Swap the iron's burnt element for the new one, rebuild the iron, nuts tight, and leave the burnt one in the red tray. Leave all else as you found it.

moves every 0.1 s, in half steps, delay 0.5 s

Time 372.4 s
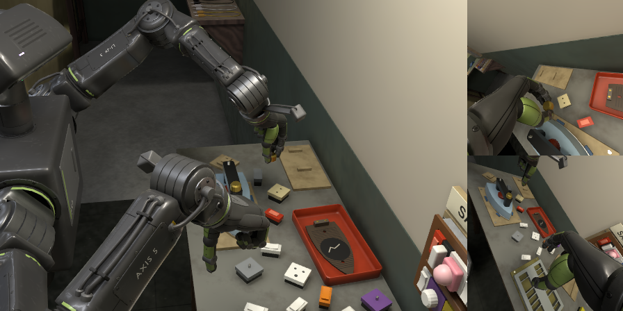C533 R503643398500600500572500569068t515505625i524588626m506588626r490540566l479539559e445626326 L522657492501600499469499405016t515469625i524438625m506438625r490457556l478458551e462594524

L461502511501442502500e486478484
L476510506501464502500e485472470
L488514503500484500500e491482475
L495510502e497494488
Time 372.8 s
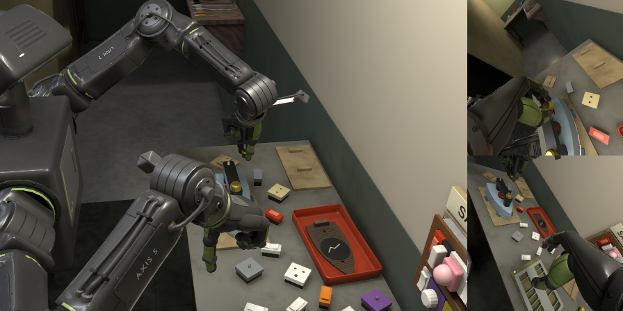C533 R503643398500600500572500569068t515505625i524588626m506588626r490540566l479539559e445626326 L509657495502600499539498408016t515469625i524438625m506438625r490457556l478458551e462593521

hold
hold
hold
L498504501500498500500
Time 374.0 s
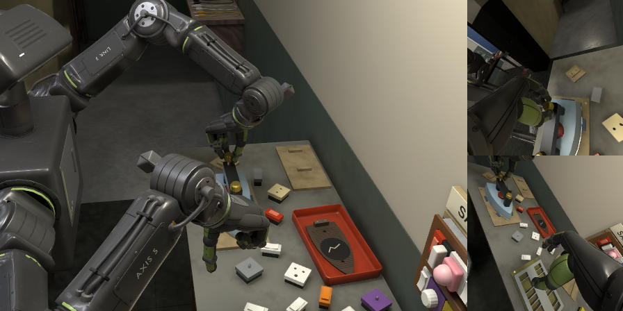C533 R503643398500600500572500569068t515505625i524588626m506588626r490540566l479539559e445626326 L502661496502600500571499430016t515469625i524438625m506438625r490457556l478458551e460589516

hold
Li499504499
hold
hold
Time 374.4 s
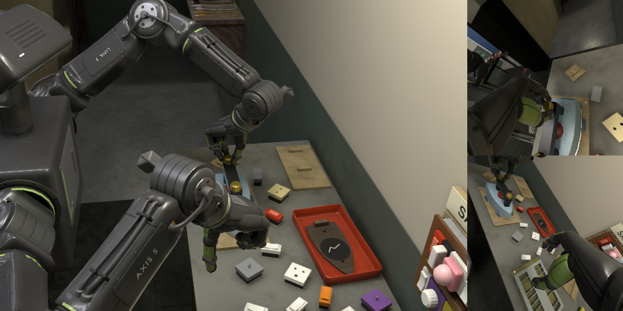C533 R503643398500600500572500569068t515505625i524588626m506588626r490540566l479539559e445626326 L502663496502600500571499429016t515469625i524438625m506438625r490457556l478458551e460589515

hold
hold
hold
hold
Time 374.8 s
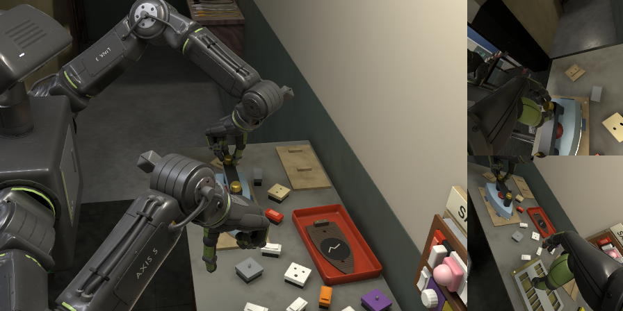C533 R503643398500600500572500569068t515505625i524588626m506588626r490540566l479539559e445626326 L502663496502600500571499429016t516469624i524438625m507438625r490457556l478458551e460589515

hold
hold
hold
hold
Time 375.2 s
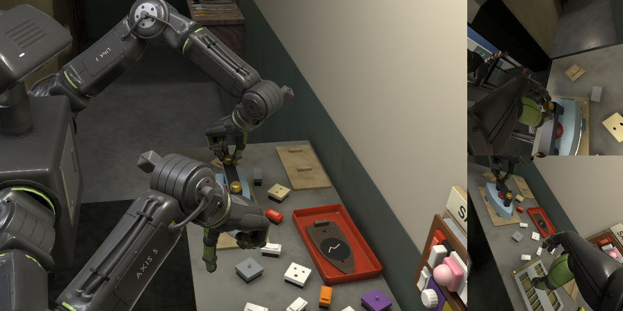C533 R503643398500600500572500569068t515505625i524588626m506588626r490540566l479539559e445626326 L502663496502600500571499429016t516469624i524437625m507438625r490457556l478458551e460589515

hold
hold
hold
hold
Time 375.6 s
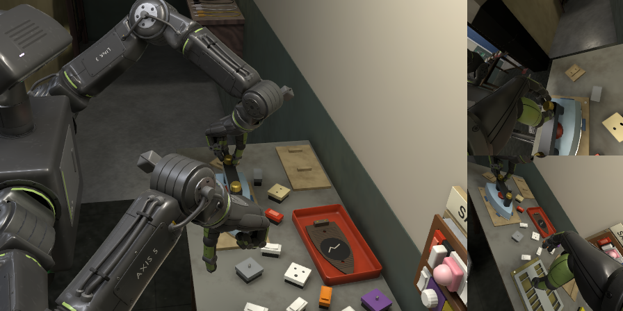C533 R503643398500600500572500569068t515505625i524588626m506588626r490540566l479539559e445626326 L502663496502600500571499429016t516469624i524437625m507438625r490457556l478458551e460589515

hold
hold
hold
hold
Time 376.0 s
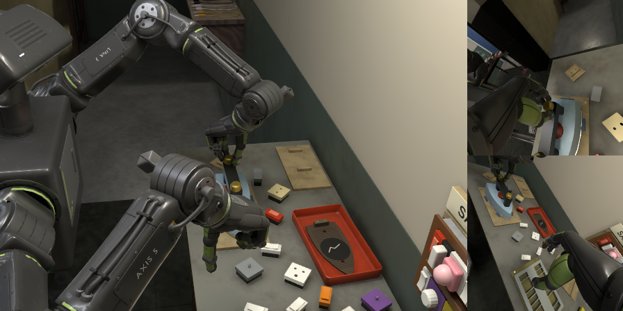C533 R503643398500600500572500569068t515505625i524588626m506588626r490540566l479539559e445626326 L502663496502600500571499429016t516469624i524437625m507438625r490457556l478458551e460589515

hold
hold
hold
hold
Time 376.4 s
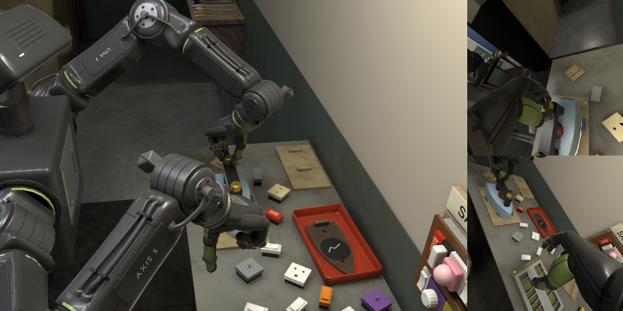C533 R503643398500600500572500569068t515505625i524588626m506588626r490540566l479539559e445626326 L502663496502600500571499429016t516469624i524437625m507438625r490457556l478458551e460589515

hold
hold
hold
hold
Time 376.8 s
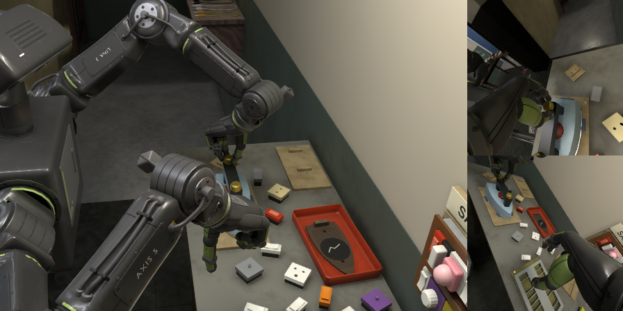C533 R503643398500600500572500569068t515505625i524588626m506588626r490540566l479539559e445626326 L502663496502600500571499429016t516469624i524437625m507438625r490457556l478458551e460589515

hold
hold
hold
hold
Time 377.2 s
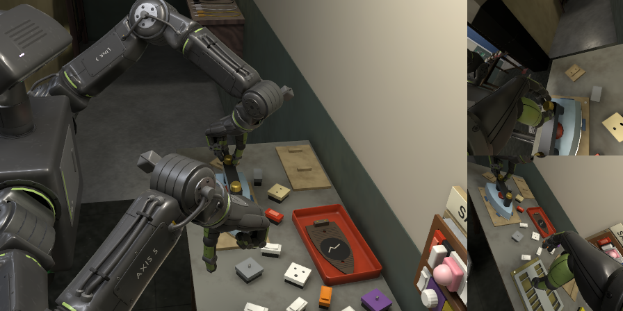C533 R503643398500600500572500569068t515505625i524588626m506589626r490540566l479539559e445626326 L502663496502600500571499429016t516469624i524437625m507438625r490457556l478458551e460589515

hold
hold
hold
hold
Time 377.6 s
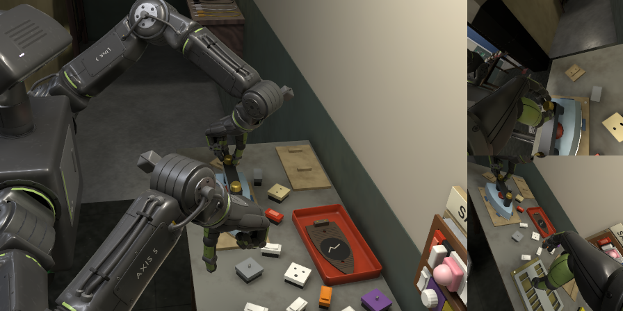C533 R503643398500600500572500569068t515505625i524588626m506589626r490540566l479539559e445626326 L502663496502600500571499429016t516469624i524437625m507438625r490457556l478458551e460589515

hold
hold
hold
hold
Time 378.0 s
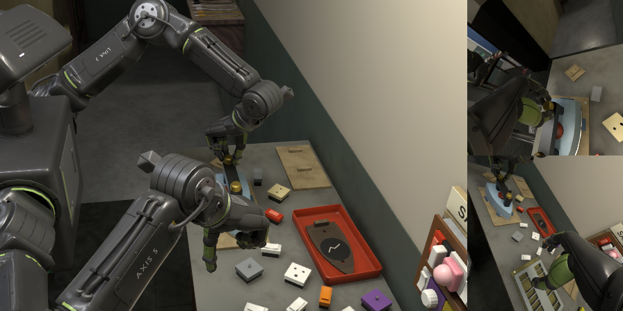C533 R503643398500600500572500569068t515505625i524588626m506588626r490540566l479539559e445626326 L502663496502600500571499429016t516469624i524437625m507438625r490457556l478458551e460589515

hold
hold
hold
hold
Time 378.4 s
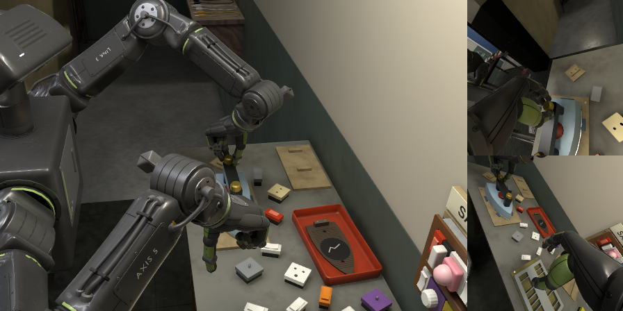C533 R503643398500600500572500569068t515505625i524588626m506588626r490540566l479539559e445626326 L502663496502600500571499429016t516469624i524437625m507438625r490457556l478458551e460589515

hold
hold
hold
hold
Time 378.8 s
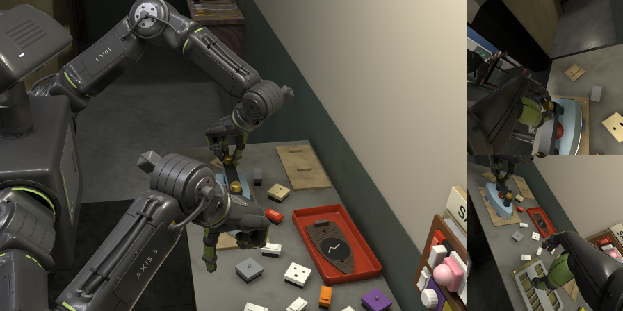C533 R503643398500600500572500569068t515505625i524588626m506589626r490540566l479539559e445626326 L502663496502600500571499429016t516469624i524437625m507438625r490457556l478458551e460589515

hold
hold
hold
hold
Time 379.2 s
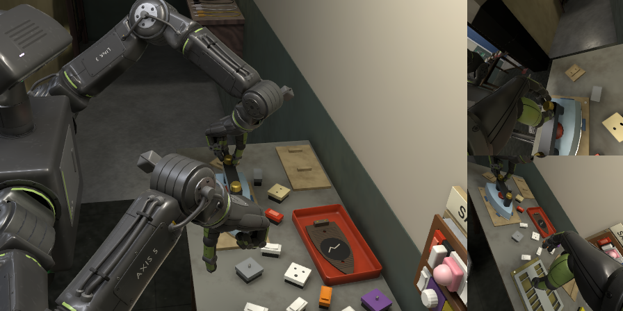C533 R503643398500600500572500569068t515505625i524588626m506588626r490540566l479539559e445626326 L502663496502600500571499429016t516469624i524437625m507438625r490457556l478458551e460589515

hold
Lt500490498i499505499
hold
hold
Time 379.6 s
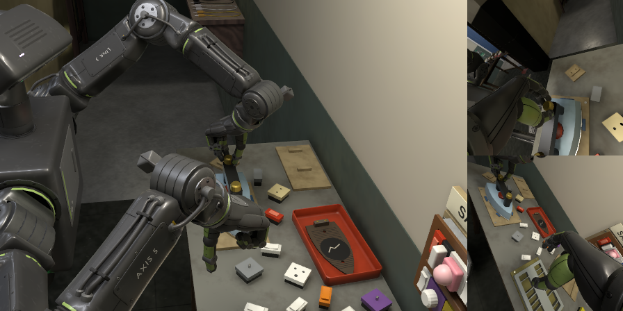C533 R503643398500600500572500569068t515505625i524588626m506588626r490540566l479539559e445626326 L502663496502600500571499429016t516469624i524437625m507438625r490457556l478458551e460589515

hold
hold
hold
hold
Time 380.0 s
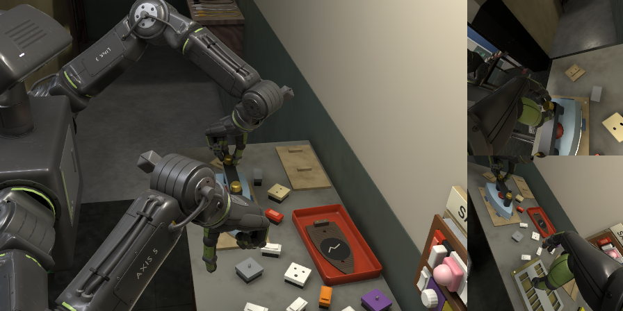C533 R503643398500600500572500569068t515505625i524588626m506589626r490540566l479539559e445626326 L502663496502600500571499429016t516469625i524438625m507438625r490457556l478458551e460589515

L496500502
L496502502
L499502503
hold
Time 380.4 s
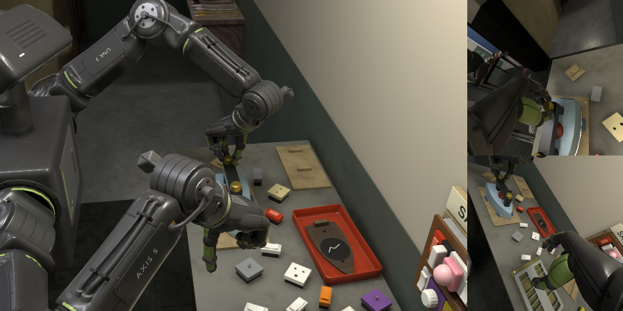C533 R503643398500600500572500569068t515505625i524588626m506588626r490540566l479539559e445626326 L502663496502600500571499429016t516469625i524438626m507438625r490457556l478458551e460589515

Lt500488496i499506498
Lt500486496m499506498
Li499507498
Lt501486496i499506498
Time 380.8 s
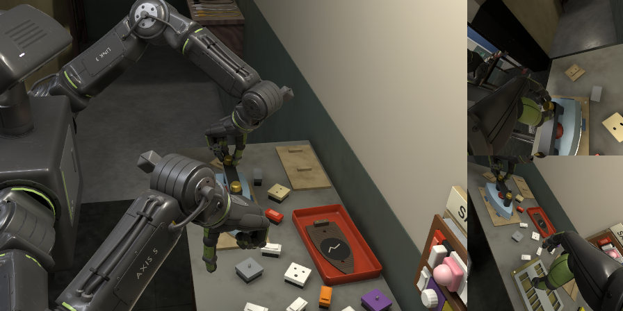C533 R503643398500600500572500569068t515505625i524588626m506588626r490540566l479539559e445626326 L502663496502600500571499430016t516469625i524438626m507438625r490457556l478458551e460589516

L496502502
hold
hold
hold
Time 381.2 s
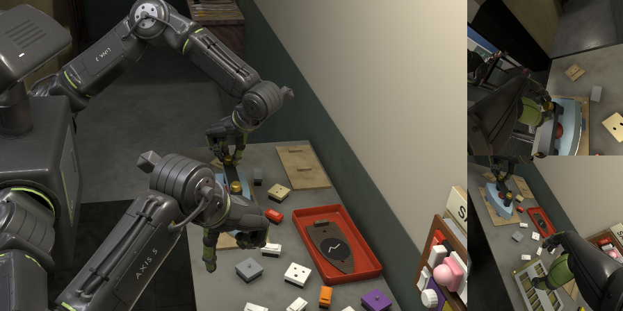C533 R503643398500600500572500569068t515505625i524588626m506588626r490540566l479539559e445626326 L502663496502600500571499430016t515469625i524438625m506438625r490457556l478458551e460589516

L498500501500512500500t501484495i499507498m500506498
L498500501500530500500t502483495m500507498e499502513
L497502503500554500500
L497502503500574500500i499508497m500508497
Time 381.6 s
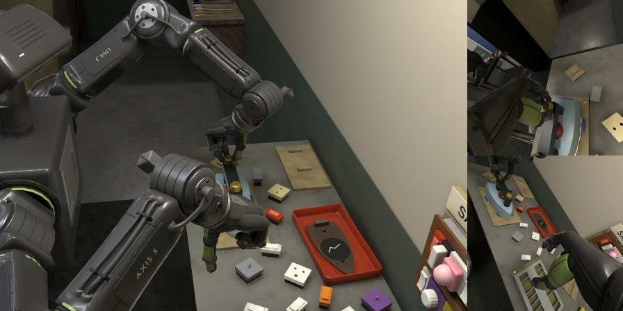C533 R503643398500600500572500569068t515505625i524588626m506588626r490540566l479539559e445626326 L502663496502600500571499430015t515469625i524438625m506439625r490457556l478458551e460589516

L497500503500590500500
L497500503500600500500e479492551
L498502505500602500500e485512576
L500500504500602500500
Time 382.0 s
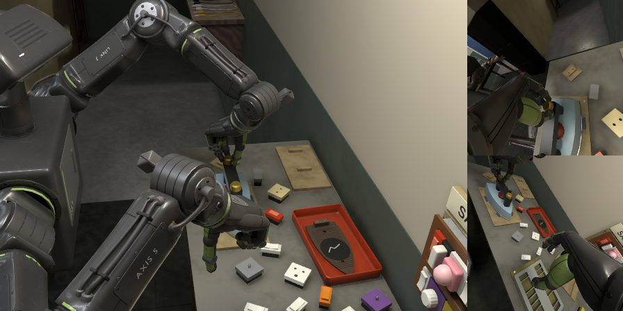C533 R503643398500600500572500569068t515505625i524588626m506588626r490540566l479539559e445626326 L502663496502600500563499422015t515469625i524438625m506438626r490457556l478458551e460589517

L500500504500602500500
L500500504500602500500
L500500504500602500500
L500500504500602500500e452530591
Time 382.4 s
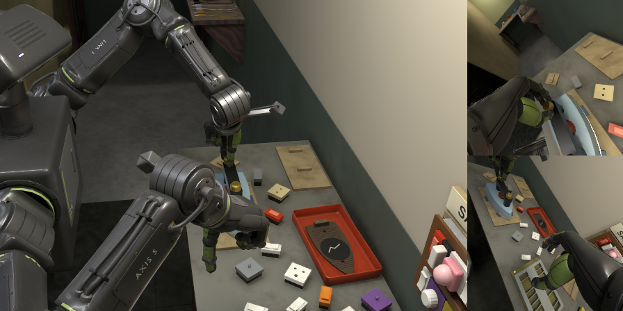C533 R503643398500600501572499569068t515505625i524588626m506588626r490540566l479539559e445626326 L502663496501600500504500400015t516469625i524439625m506439626r490457556l478458551e455587524

L500500504499602498500
L500500504499600498500
L502500504500594500500e458552569
L502500504500590500500
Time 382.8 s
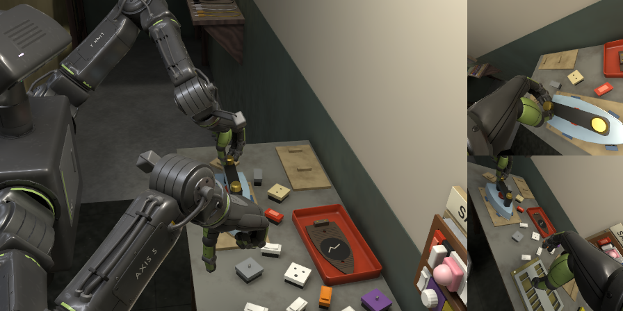C533 R503643398500600500572499569068t515505625i524588626m506588626r490540566l479539559e445626326 L502663497501600500426500432015t516469625i524439625m506439625r490457556l478458551e447591547

L502500504499584498500
L502500504497580499500
L502500504498580501500t499483495m500506498e509572526
L503500503500584500500e527592521
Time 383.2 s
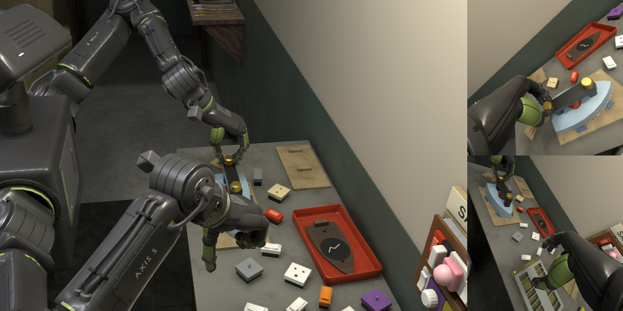C533 R503643398500600500572499569068t515505625i524588626m506588626r490540566l479539559e445626326 L502663497501600500400501501015t516469625i525439625m506439625r490457556l478458551e437601565

L503500503500586500500e541590504
L503500503498592501500
L503500501498598501500
L503500501498602501500
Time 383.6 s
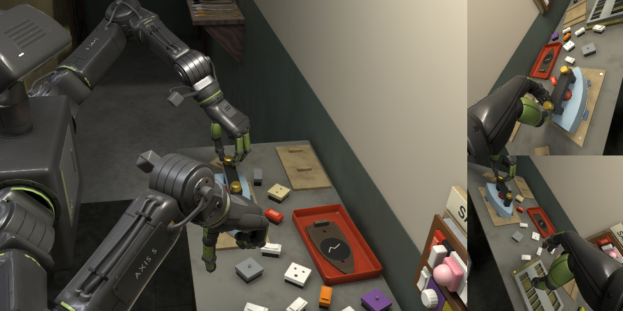C533 R503643398500600500572499569068t515505625i524588626m506589626r490540566l479539559e445627326 L502663497501600501416501554015t516469625i525438625m506439625r490457556l478458551e434609571

L500500500501604502500
L500500500501604502500m500508497e570506435
L500500500499602503500e566490427
L500500500498602501500
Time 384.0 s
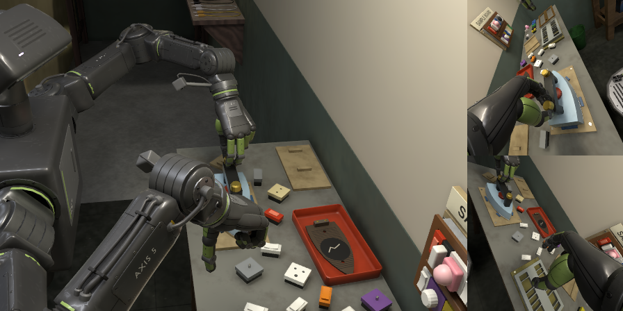C533 R503643398500600500572499569068t515505625i524588626m506588626r490540566l479539559e445626326 L502663497501600500475500597015t516468625i525438625m506439626r490457556l478458551e445627570

L497500499500602500500e552490425
L497500499503600501500e541468425
L497500499503594501500e522430431
L498500501500590500500e509406431
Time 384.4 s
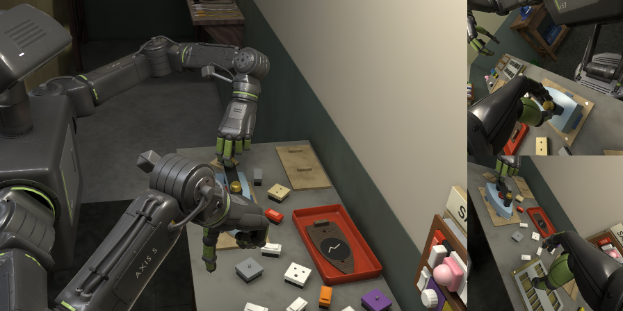C533 R503643398500600500572500569068t515505625i524588626m506588626r490540566l479539559e445626326 L502663497501600499550500587015t516468625i525438625m507438626r490457556l478458551e459629557

L496500502500586500500e501412432
L496498502500574500500e498438446
L498498501501554502500e497464464
L499500503502532499500
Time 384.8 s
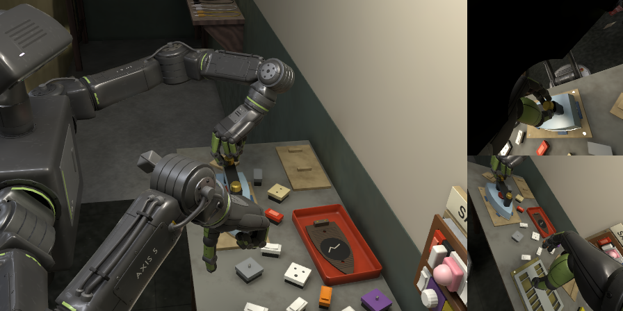C533 R503643398500600500572500569068t515505625i524588626m506588626r490540566l479539559e445626326 L502663496501600499593499538015t516468625i525438625m507438626r490457556l478458551e467626546

L499500503502514499500
hold
Lt502484495i498508498
hold
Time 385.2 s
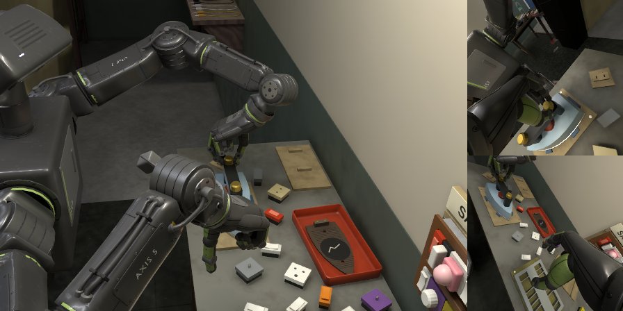C533 R503643398500600500572500569068t515505625i524588626m506588626r490540566l479539559e445626326 L502663496502600499597498476015t516468625i525438625m507438626r490457556l478458551e467609533

hold
hold
hold
hold
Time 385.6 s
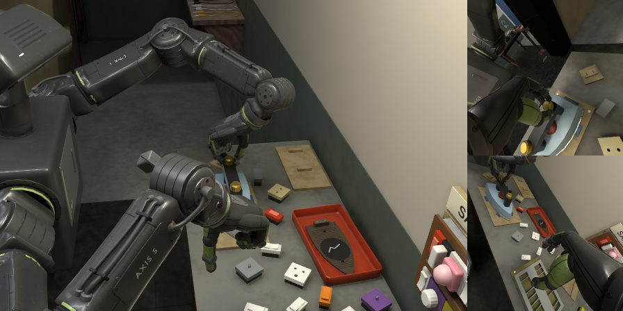C533 R503643398500600500572500569068t515505625i524588626m506589626r490540566l479539559e445626326 L502663496501600500592499461015t515468625i525438625m507438626r490457556l478458551e467607530

hold
hold
hold
hold
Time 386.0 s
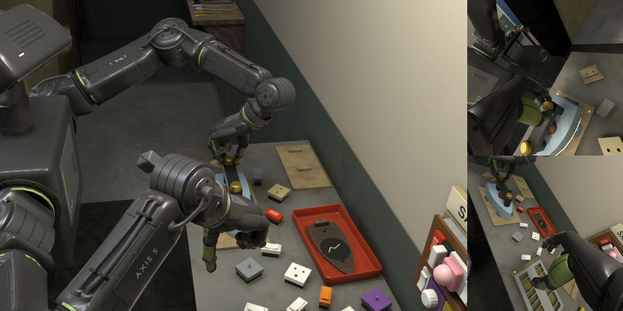C533 R503643398500600500572500569068t515505625i524588626m506588626r490540566l479539559e445626326 L502663496501600500592499461015t515468625i524438625m507438626r490457556l478458551e467607530

hold
Lt503484494m499509496
hold
hold
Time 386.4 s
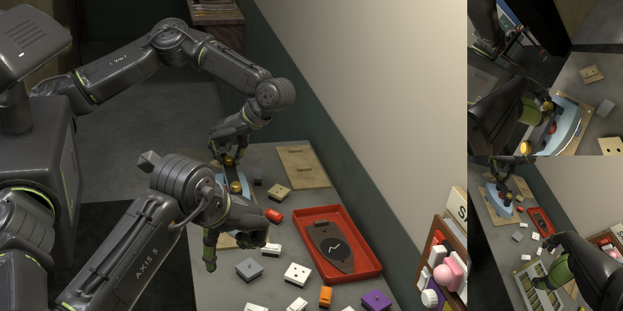C533 R503643398500600500572500569068t515505625i524588626m506588626r490540566l479539559e445626326 L502663496501600500592499462015t515468625i524438625m507438626r490457556l478458551e467607530

hold
hold
hold
hold
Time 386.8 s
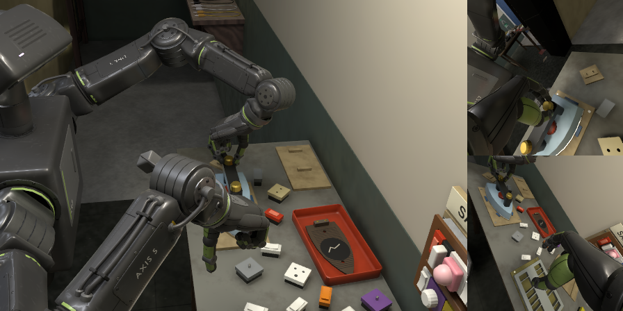C533 R503643398500600500572500569068t515505625i524588626m506588626r490540566l479539559e445626326 L502663496501600500592499462015t515468624i524438625m506438626r490457556l478458551e467607530

hold
hold
hold
hold
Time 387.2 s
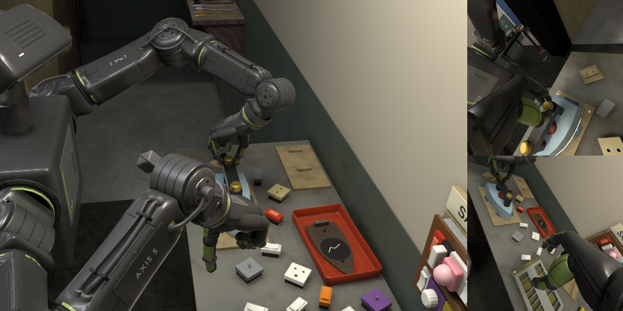C533 R503643398500600500572500569068t515505625i524588626m506589626r490540566l479539559e445626326 L502663496501600500592499462015t516468624i524438625m506439626r490457556l478458551e467607530

hold
hold
hold
hold
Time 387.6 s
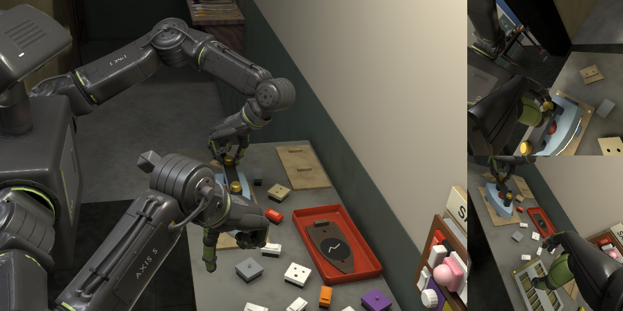C533 R503643398500600500572500569068t515505625i524588626m506588626r490540566l479539559e445626326 L502663496501600500592499462015t516468624i524438625m506439626r490457556l478458551e467607530

hold
hold
hold
hold
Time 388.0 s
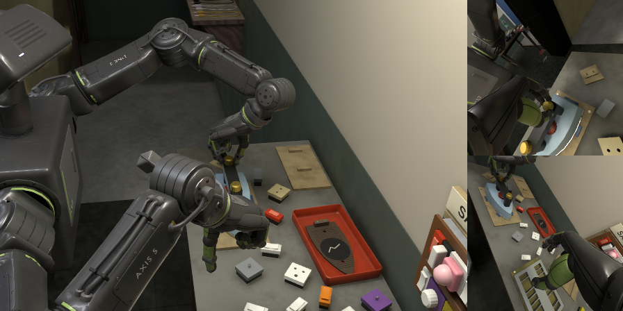C533 R503643398500600500572500569068t515505625i524588626m506588626r490540566l479539559e445626326 L502663496501600500592499462015t516468624i524438625m506439626r490457556l478458551e467607530

hold
hold
hold
hold
